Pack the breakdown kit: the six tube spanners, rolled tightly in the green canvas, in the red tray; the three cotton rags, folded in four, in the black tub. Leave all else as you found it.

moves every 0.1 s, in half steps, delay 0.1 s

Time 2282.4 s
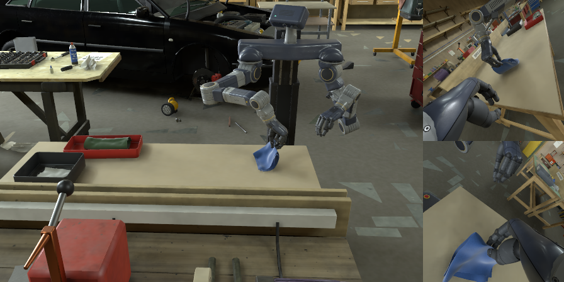C525 R570712674485599502598515489000t513536625i524550625m505553627r490543556l478541551e498667727 L630709694478596484579527555014t515468624i524439625m506439625r490460566l478461560e684725760

R473458502500504497500
R475458501498508496500e484482515
R475458501498514496500e481480518 Le504498498
R477456498500518494500e484484515
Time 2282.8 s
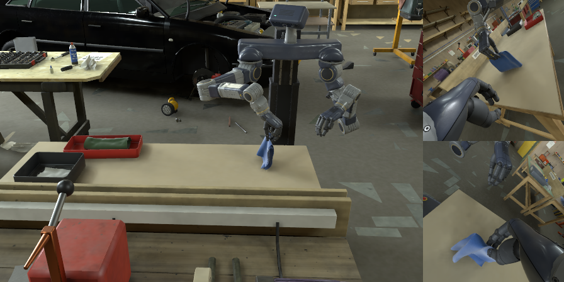C525 R565703674488599502598512482000t513536625i524550625m505553627r490543556l478541551e494663731 L630709694478596484579527555014t515468624i524439625m506439625r490460566l478461560e684724760

R477458495498518493500e482488519
R479458494498518493500e485484516
R480462492500520494500
R486472492498520496500
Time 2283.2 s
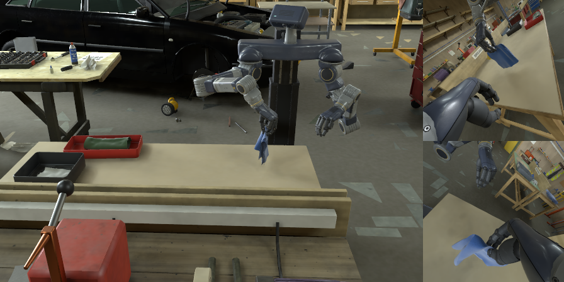C525 R560694673493600503595507468000t513537625i524550625m505553627r490543556l478541551e491660735 L630709695478596484579527555014t515468624i524439625m506439625r490460566l478461560e684725759

R490478493497520497500
R491482495499522499500
R491482495499522499500
R491482495499522499500
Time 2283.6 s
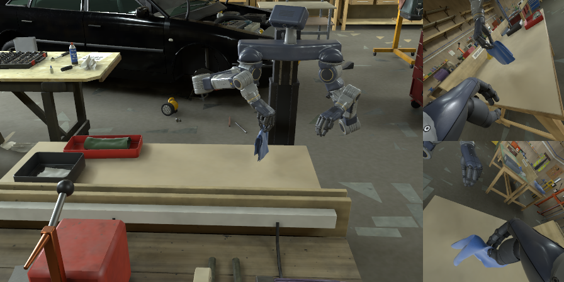C525 R558690671495600502588505453000t512537625i524550625m505553627r490543556l478541551e489658737 L630708694478596484579527555014t515468624i524439625m506439625r490460566l478461560e685725759

R493482493499522499500
R491480492497522497500
R491480492497522497500e492482512
R491482492499522499500
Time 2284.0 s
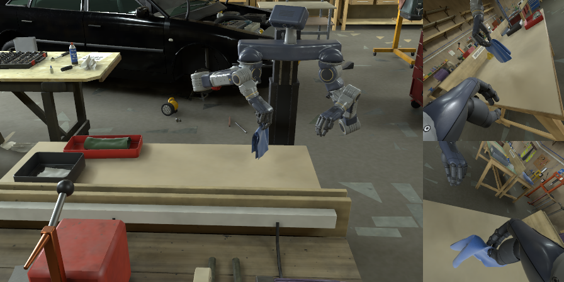C525 R556686669497600501579503439000t512537625i523550625m505553627r490543556l478541551e487655739 L630708694478596484579527555014t515468624i524439625m506439625r490460566l478461560e684725759

R490482493499522499500
R491482492497522497500
R491480492499520499500
R493482493499520499500
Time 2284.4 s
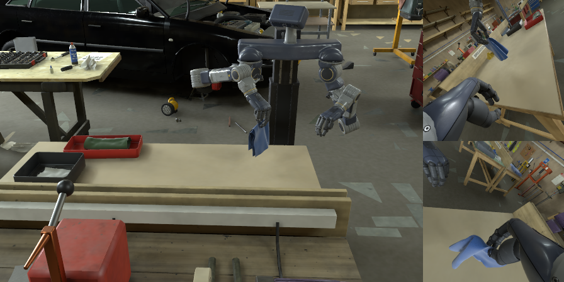C525 R554683667499600501568501427000t512537625i523550625m505553627r490543556l478541551e487652741 L630709694478596484579527555014t515468624i524439625m506439625r490460566l478461560e684724760

R494484495499518499500
R496486496499514499500
R496490499499510499500
hold
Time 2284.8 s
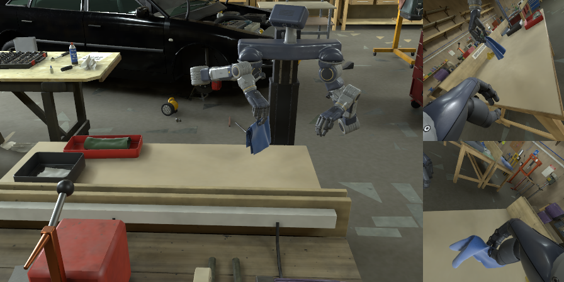C525 R552680665500600500560500420000t512537625i523550625m505553627r490543556l478541551e486650741 L630709694478596484579527555014t515468624i524439625m506439625r490460566l478461560e684724760

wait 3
R501498501
hold
hold
R500494500500506500500
R499490499500514500500e501482501
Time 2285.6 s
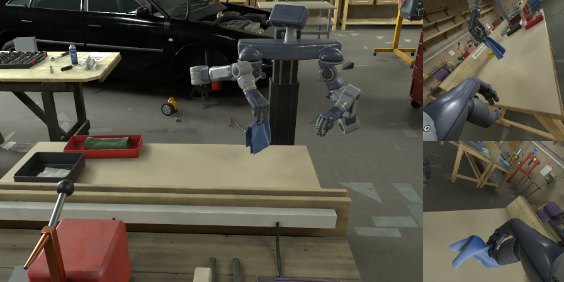C525 R552679665500600500558500419000t512537625i523550625m505553627r490543556l478541551e486649741 L630709694478596484579527555014t515468624i524439625m506439625r490460566l478461560e684724760

R499486499500520500500e503470503
R497484497500524500500e503472503
R497482497500526500500e507490493
R498482496500526500500e508504486
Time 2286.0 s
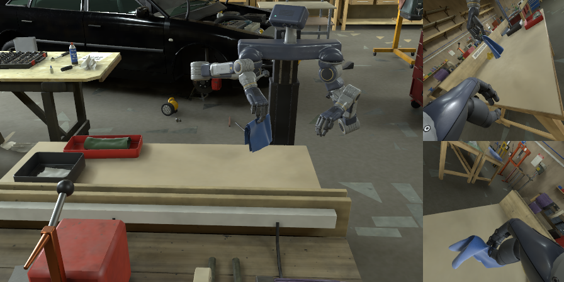C525 R552676664500600500543500410000t511537625i523550625m505553627r490543556l478541551e487645742 L630709695478596484579527555014t515468624i524439625m506439625r490460566l478461560e684725760

R498484496500526500500e511512480
R497486497500522500500e509508484
R499488499500516500500e508502488
R500490500500512503500
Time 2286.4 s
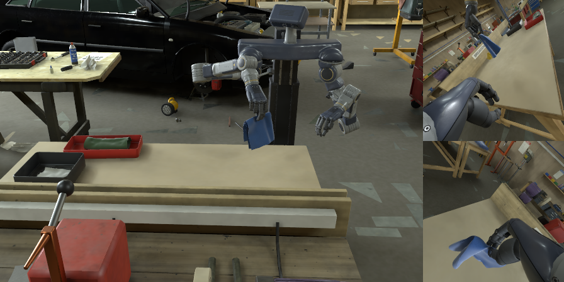C525 R551674663501600500528500404000t511537625i523550625m505553627r490543556l478541551e488646739 L630709694478596484579527555014t515468624i524439625m506439625r490460566l478461560e684725760

hold
hold
hold
hold
Re501520493
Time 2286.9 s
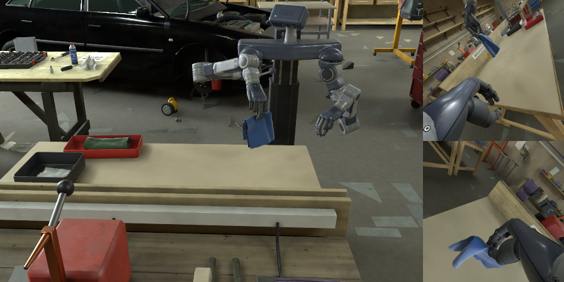C525 R551673663499600500525500403000t511537625i523550625m505553627r490543556l478541551e489645739 L630709694478596484579527555014t515468624i524439625m506439625r490460566l478461560e684724760

Re505534486
Re506538484
hold
hold
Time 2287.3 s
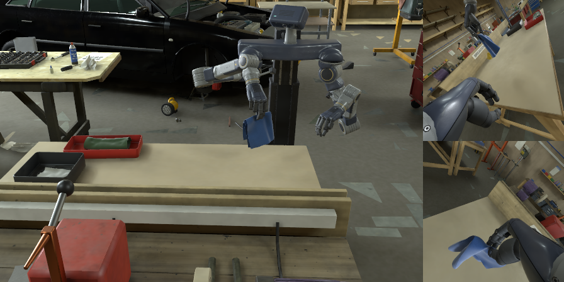C525 R551673662500600500525500403000t511537625i523550625m505553627r490543556l478541551e490651736 L630709694478596484579527555014t515468624i524439625m506439625r490460566l478461560e684725760

hold
hold
B500497500
B500492500
B500487500
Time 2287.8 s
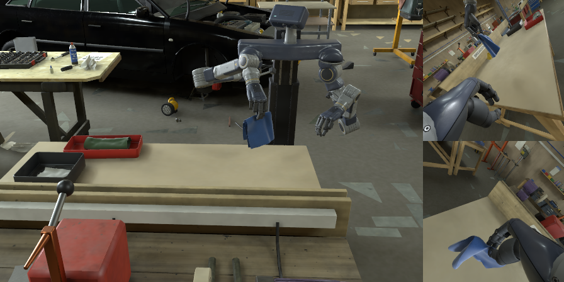C525 R550673663499600500525501403000t511537625i523550625m505553627r490543556l478541551e488651736 L628709695477596484579527555014t515468624i524439625m506439625r490460566l478461560e683725760

B500481500
B500475500
B500470500
B500465500
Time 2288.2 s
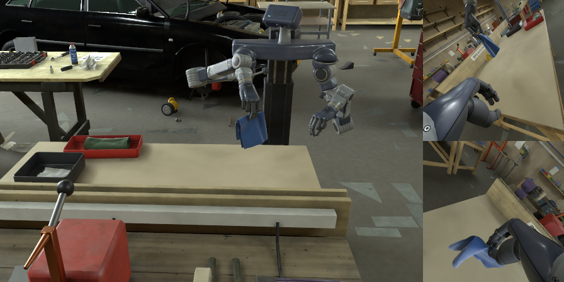C525 R540673663499600500525501403000t511537625i523550625m505553627r490543556l478541551e478651737 L618709695477596484579527555014t515468624i524439625m506439625r490460566l478461560e672725760

B500460501
B501456501
B501452500
B500448500
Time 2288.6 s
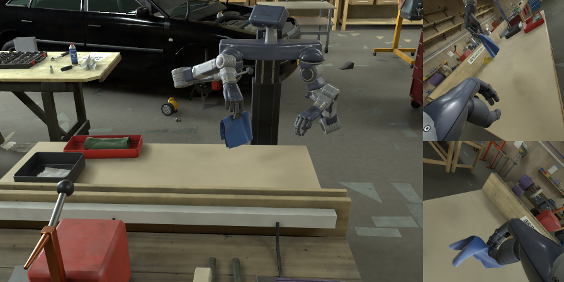C525 R521673664499600500526500403000t511537625i523550625m505553627r490543556l478541551e459651737 L599709696478596484579527555014t515468624i524439625m506439625r490460566l478461560e653725761

B500444500
B500440500
B500437500
B500435501
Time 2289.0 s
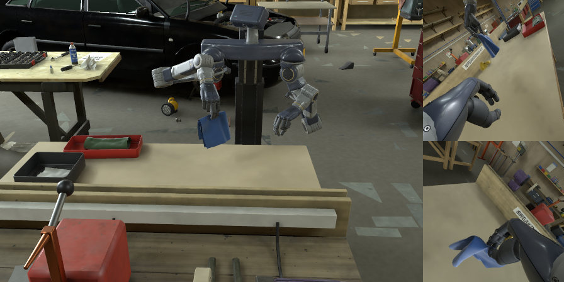C525 R495673666499600500526500403000t511537625i523550625m505553627r490543556l478541551e433651739 L573709698478596484579527555014t515468624i524439625m506439625r490460566l478461560e627725763

B501433501
B501431501
B500429500
B500428500
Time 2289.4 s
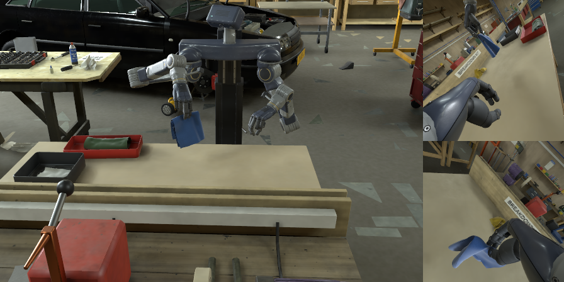C525 R461673667499600500526501403000t511537625i523550625m505553627r490543556l478541551e403651740 L539709699478596484579527555014t515468624i524439625m506439625r490460566l478461560e597725765

B500428500
B500428501
B501428501
B501429500
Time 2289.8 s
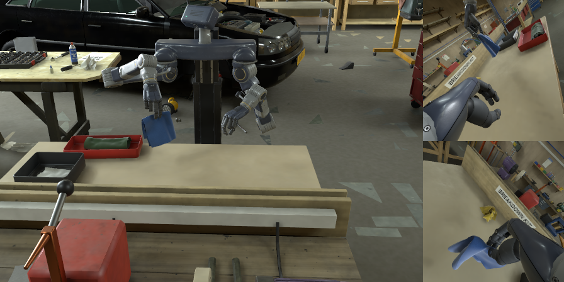C525 R433673669499600500526500403000t511537625i523550625m505553627r490543556l478541551e371651742 L511708701478596484579527555014t515468624i524439625m506439625r490460566l478461560e566725767

B500431500
B500432500
B500434501
B500436501
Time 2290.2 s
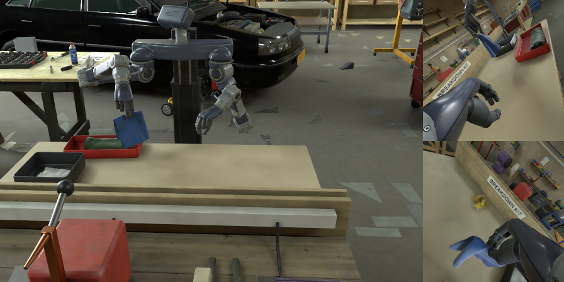C525 R400673670500600500526500403000t511537625i523550625m505553627r490543556l478541551e342651743 L478708703478596484579527555014t515468624i524439625m506439625r490460566l478461560e536725768

B500439500
B501443500
B501446500
R504498501500500500500 B500450500
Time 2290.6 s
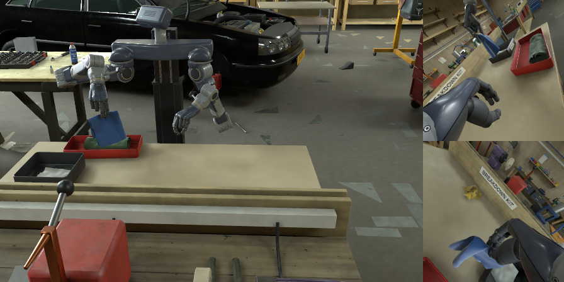C525 R377673671500600500526500403000t511537625i523550625m505553627r490543556l478541551e316651744 L456708704478596484579527555014t515468624i524439625m506439625r490460566l478461560e510725769

B500454501
B500459501
B500464500
B500469500
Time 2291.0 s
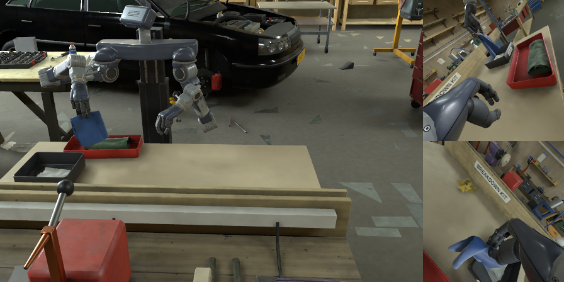C525 R359673672500600500526500404000t511537625i523550625m505553627r490543556l478541551e298651745 L437708705478596484579527555014t515468624i524439625m506439625r490460566l478461560e492725771

B500473500
B500479500
B500484500
B500490500
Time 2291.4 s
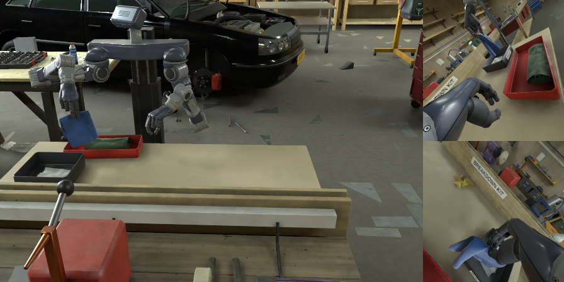C525 R349673673500600500526500404000t511537625i523550625m505553627r490543556l478541551e288651746 L428708705478596484579527555014t515468624i524439625m506439625r490460566l478461560e482725771

B500495500
hold
hold
hold
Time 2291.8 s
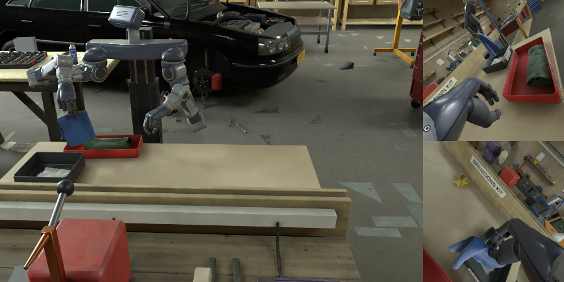C525 R349673673500600500526500404000t511537625i523550625m505553627r490543556l478541551e287651746 L427709705478596484579527556014t515468624i524439625m506439625r490460566l478461560e481725771

hold
hold
hold
hold
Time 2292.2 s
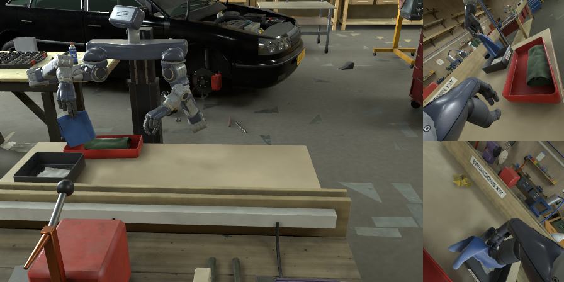C525 R348673673500600500526500404000t511537625i523550625m505553627r490543556l478541551e287651746 L427709706478596484579527555014t515468624i524439625m506439625r490460566l478461560e481725771

R489500498500506500500
R473502494500512500500
R459506492500516500500
R453508489500520500500
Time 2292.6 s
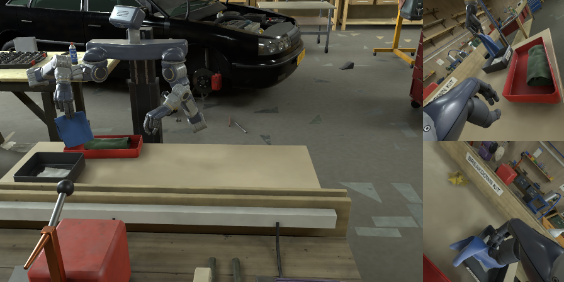C525 R343674671500600500519501402000t511537625i523550625m505553627r490543556l478541551e286652747 L427709706478596484579527555014t515468624i524439625m506439625r490460566l478461560e481725771

R449508488500522500500
R451508488500522500500e491502513
R451510488499522501500e492500512
R456516489499522501500e493502510
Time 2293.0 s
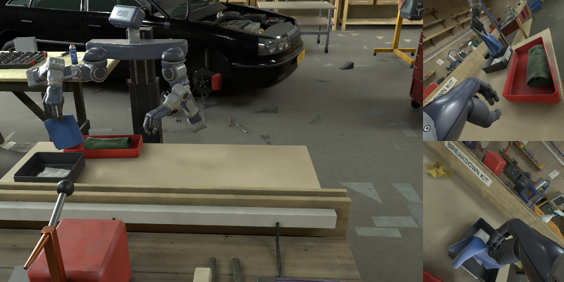C525 R332676668500600500502500400000t511537625i523550625m505554627r490543556l478541551e283652750 L427708706478596484579527555014t515468624i524439625m506439625r490460566l478461560e481724771

R464528492503516500500e495506509
R471536493506510500500
R486540495506504500500
R496540499506500500500
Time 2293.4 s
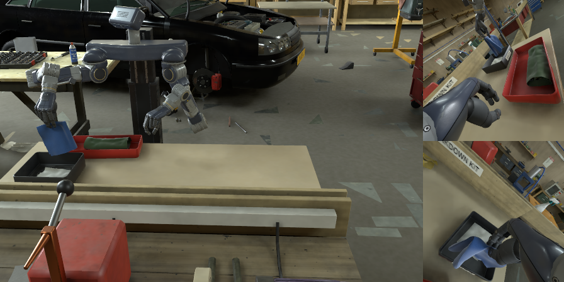C525 R326684666500600504494504400000t511537624i523550625m505553627r490543556l478541551e283655752 L427708705478596484579527555014t515468624i524439625m506439625r490460566l478461560e482725770

R501534501506500500500
R501522501
R503510503501500501500
hold
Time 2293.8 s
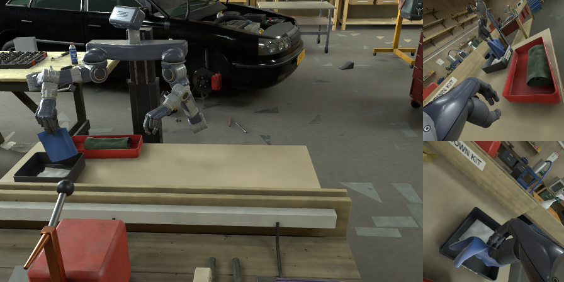C525 R326689666500600507494507400000t511537625i523550625m505553627r490543556l478541551e283658751 L427709706478596484579527555014t515468624i524439625m506439625r490460566l478461560e481725770

R500498503500500500500
hold
hold
hold
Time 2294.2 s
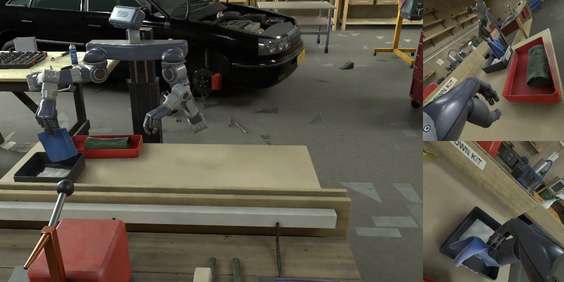C525 R326689666500600507494507400000t511537625i523550625m505553627r490543556l478541551e283658751 L427709706478596484579527555014t515468624i524439625m506439625r490460566l478461560e481725770

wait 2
R501498496
R501498487
R502498480
R502500477497500500500
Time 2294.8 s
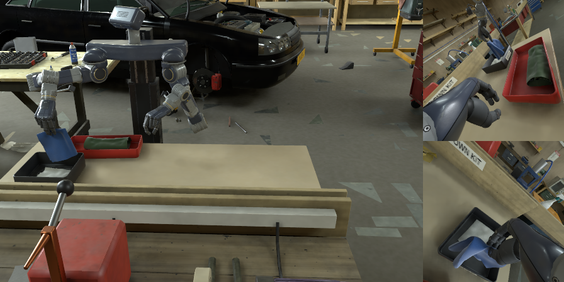C525 R326689663500600507494507400000t511537625i523550625m505553627r490543556l478541551e284658749 L427708706478596484579527555014t515468624i524439625m506439625r490460566l478461560e481725770

R501508482
R501516487
R501520493e504506496
R501522499500500500500e501506499 Le496496504
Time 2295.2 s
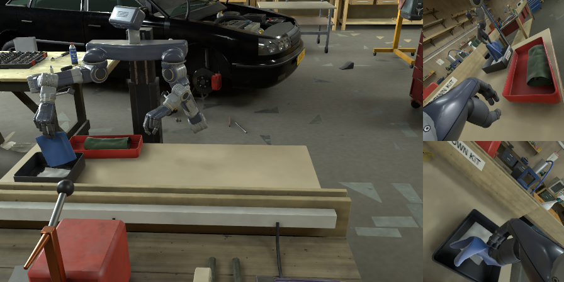C525 R326693660501600506494506400000t511537625i523550625m505553627r490543556l478541551e285659747 L427708705478596484579527555014t515468624i524439625m506439625r490460566l478461560e481724771

R500524506503500500500
R502524510
R502518513503500500500
R502518518503500500500
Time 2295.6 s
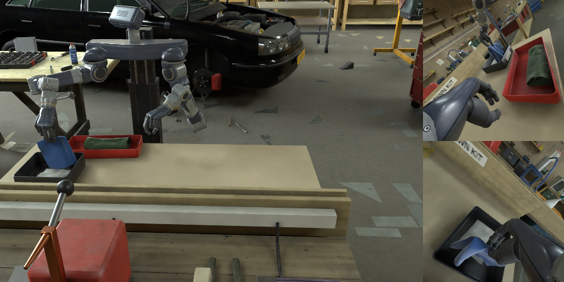C525 R326698661501600508494508401000t511537625i523550625m505553627r490543556l478541551e285662748 L427709705478596484579527555014t515468624i524439625m506439625r490460566l478461560e481725771

R502518521503500500500
R501518520506500500500
R499522513506500500500
R502524504506500500500
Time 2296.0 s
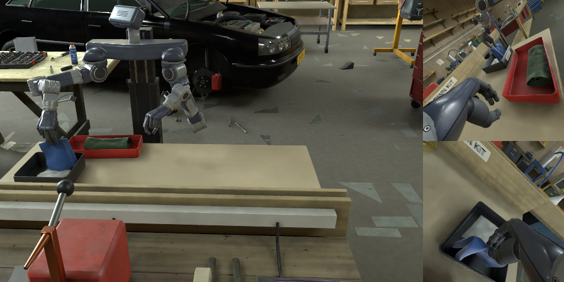C525 R326703665501599512494512401000t511537625i523550625m505553627r490543556l478541551e284664750 L427708706478596484579527555014t515468624i524439625m506439625r490460566l478461560e481724771

R501522496506500500500
R500518489
R499514483503500500500e509500487
R501512479e513494480
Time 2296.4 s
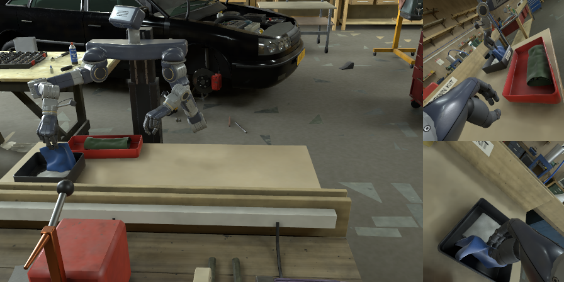C525 R326707662501599515494515401000t511537625i523550625m505553627r490543556l478541551e286665747 L427709706478596484579527555014t515468624i524439625m506439625r490460566l478461560e481725771

R500510476
R501510479500500500500
R499510480
R499512480
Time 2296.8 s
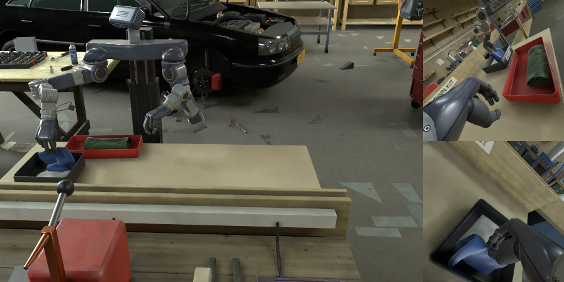C525 R326710657501599515494515401000t511537625i523550625m505553627r490543556l478541551e289665744 L427709705478596484579527555014t515468624i524439625m506439625r490460566l478461560e481725771

R499514480
R499514480
R499512480497500500500
R499512480
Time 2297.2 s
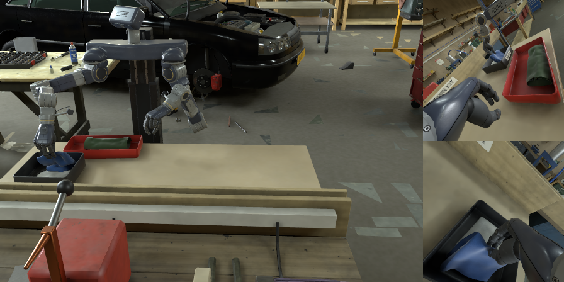C525 R325713652501599515494515401000t511537625i523550625m505553627r490543556l478541551e291667741 L427709705478596484579527555014t515468624i524439625m506439625r490460566l478461560e481725771

R501514482497500500500
R501516482496500502500
R499516483
R499516483497500500500
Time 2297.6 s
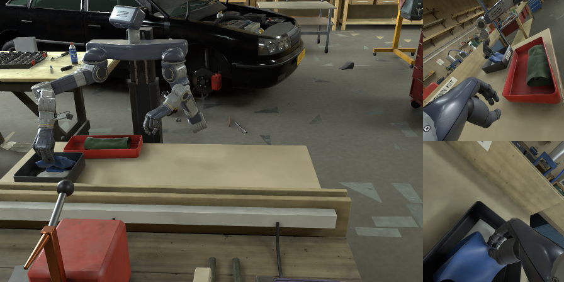C525 R325717648501599513494513401000t511537625i523550625m505553627r490543556l478541551e294669739 L427709706478596484579527555014t515468624i524439625m506439625r490460566l478461560e481725771

R499516483497500500500
R499516483494500500500
R499516483
R499518486494500500500
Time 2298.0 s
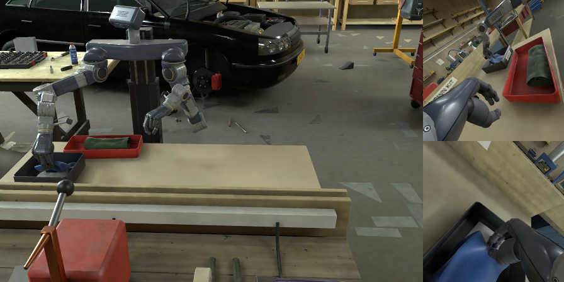C525 R325721643501599511494511401000t511537625i523550625m505553627r490543556l478541551e296671737 L427709706478596484579527555014t515468624i524439625m506439625r490460566l478461560e481725771

R501516487e508502494
R501514487496500502500
R501510490496500502500
R500508497497500500500
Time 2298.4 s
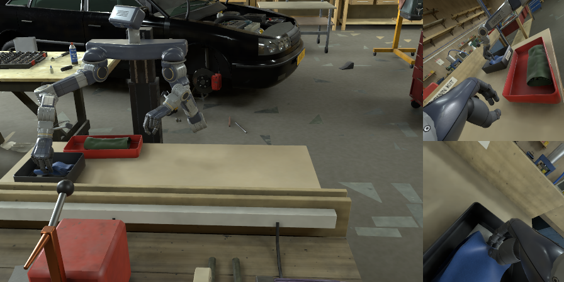C525 R325724640500600508494508400000t511537625i523550625m505553627r490543556l478541551e297672736 L427709706478596484579527555014t515468624i524439625m506439625r490460566l478461560e481724771

R499502499
hold
hold
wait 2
R500504500497500500500
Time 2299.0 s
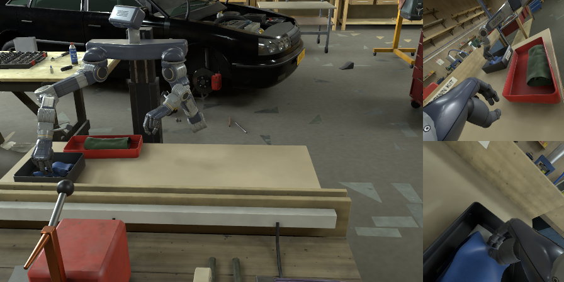C525 R325725640500600507494507400000t511537625i523550625m505553627r490543556l478541551e298672736 L427709706478596484579527555014t515468624i524439625m506439625r490460566l478461560e481724771

R498510496496502499500
R500512494496502499500
R500510494494500500500
R500506497
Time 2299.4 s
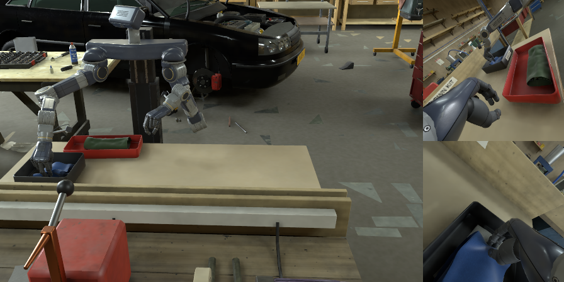C525 R324727638501600504494504400000t511537624i523550625m505554627r490543556l478541551e298674736 L427709705478596484579527555014t515468624i524439625m506439625r490460566l478461560e481724771

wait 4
Rt506522491i498494497m500488493r500499501l500500501
Rt505507497i500504500m501500497r500498504l501499504
Rt504494500i500514501m501510498r500499506l501498507
Rt504490501i500514501m500511499r500498508
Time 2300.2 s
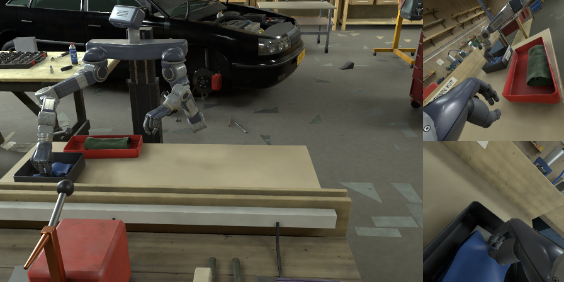C525 R324727638501600503494503400001t512538624i524553625m506556626r490542558l478541554e298675737 L427709706478596484579527555014t515468624i524439625m506439625r490460566l478461560e481724771

Rt502488501i500512500m500511500l500499504
Rt500494500i500505500m500504500
Rt500499500i500501500r500500502l500500501
hold
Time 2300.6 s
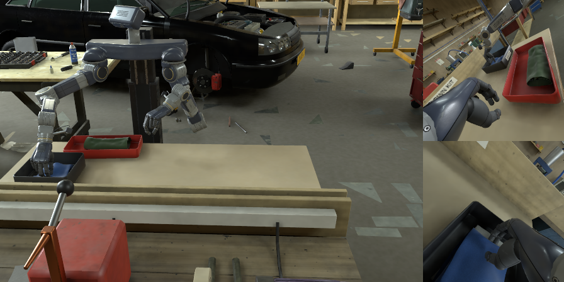C525 R324727638501600503494503400023t515528624i523566625m506566625r490540566l478539559e298674737 L427709706478596484579527555014t515468624i524439625m506439625r490460566l478461560e481724771

Rt500501500
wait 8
R501478499
R500456497
R502438504
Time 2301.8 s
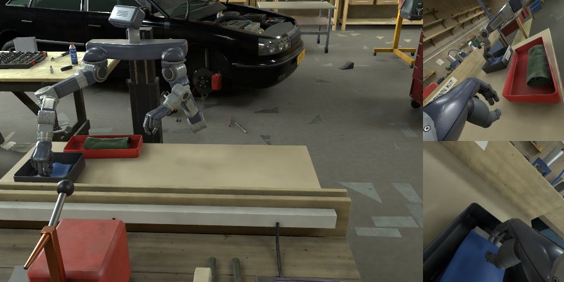C525 R324723637501600503494503400022t515528624i523566625m506566625r490540566l479539559e298673736 L427709705478596484579527555014t515468624i524439625m506439625r490460566l478461560e481724771

R502430515e487464502
R499434534499500501500
R495444553496500502500
R493454564494500500500
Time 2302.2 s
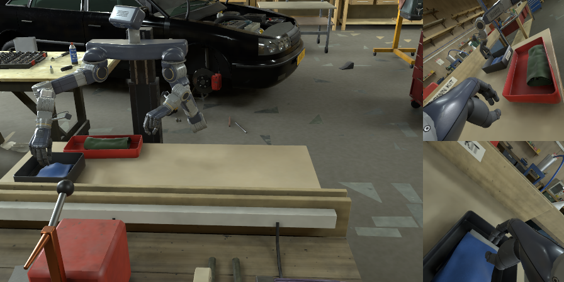C525 R324709644500600501494501400022t515528624i523566625m506566625r490540566l479539559e292667740 L427709706478596484579527555014t515468624i524439625m506439625r490460566l478461560e481725771

R493460570494500500500
R493464572494500500500e460490553
R493466572494500500500
R494468568494500500500
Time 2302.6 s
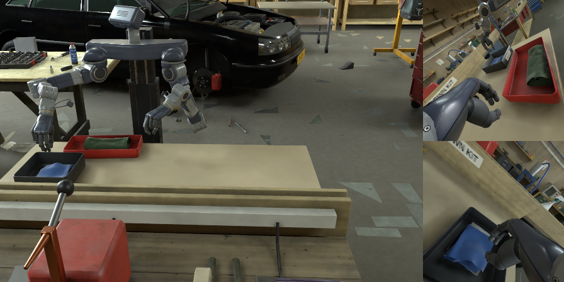C525 R322701659499600496494496400022t515528624i523566625m506566625r490540566l479539559e282665753 L427709706478596484579527555014t515468624i524439625m506439625r490460566l478461560e481725771

R495470561496500499500
R496478545497500500500
R497484530
R499492516
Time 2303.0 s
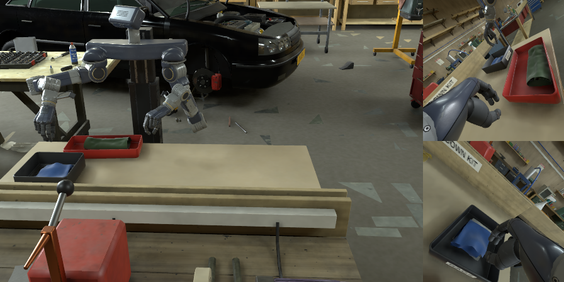C525 R321696669499600493493493400022t515528624i523566625m506566625r490540566l479539559e278665761 L427708706478596484579527555014t515468624i524439625m506439625r490460566l478461560e481724771

hold
hold
hold
hold
R491502498497490500500
